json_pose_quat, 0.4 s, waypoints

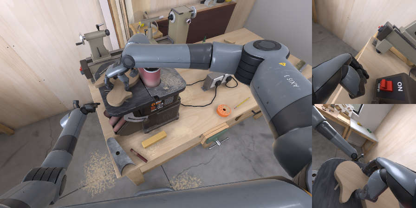R 566 107 1110, -1 0 -100, 21 98 0, 48, tips 18 13 124, 26 79 125, 6 78 125, -14 43 56. L 676 296 849, 51 -75 -43, -59 -67 45, 0, tips 23 -44 81, 24 -48 124, 6 -44 75, -13 -40 67. Base. Head -7 54. Camera 121 -7 1581, 58 -7 -81, -12 -99 0
{"right": {"position": [0.566, 0.107, 1.110], "rotation": [0.006, -0.105, -0.994, 0.000], "gripper": 0.048, "thumb": [0.018, 0.013, 0.124], "index": [0.026, 0.079, 0.125], "middle": [0.006, 0.078, 0.125], "ring": [-0.014, 0.043, 0.056]}, "left": {"position": [0.676, 0.296, 0.849], "rotation": [0.363, 0.824, -0.187, 0.394], "gripper": 0.000, "thumb": [0.023, -0.044, 0.081], "index": [0.024, -0.048, 0.124], "middle": [0.006, -0.044, 0.075], "ring": [-0.013, -0.040, 0.067]}, "base": [0.000, 0.000, 0.000], "head": [-0.119, 0.951]}

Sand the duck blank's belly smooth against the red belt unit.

{"right": {"position": [0.570, 0.105, 1.110], "rotation": [0.002, -0.129, -0.992, 0.003], "gripper": 0.034, "thumb": [0.024, 0.055, 0.112], "index": [0.025, 0.059, 0.121], "middle": [0.006, 0.052, 0.115], "ring": [-0.013, 0.042, 0.057]}, "left": {"rotation": [0.364, 0.824, -0.182, 0.394], "thumb": [0.023, -0.045, 0.081], "index": [0.024, -0.046, 0.123], "middle": [0.006, -0.043, 0.076]}, "base": [0.000, 0.000, 0.001], "head": [-0.118, 0.950]}
